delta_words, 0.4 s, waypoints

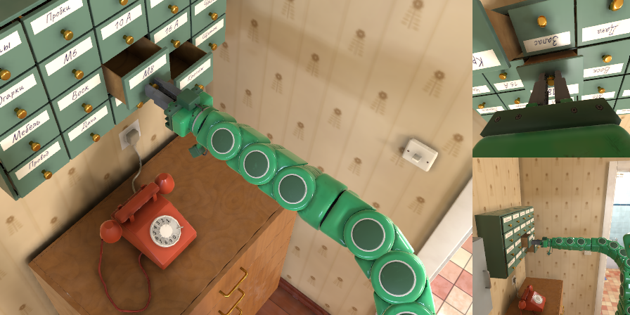R -136 815 779, -77 0 64, -64 0 -77, 17. Camera 2242, 3 80 60, 100 -4 0

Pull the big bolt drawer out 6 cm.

R right 1 tipaway 0 open 27
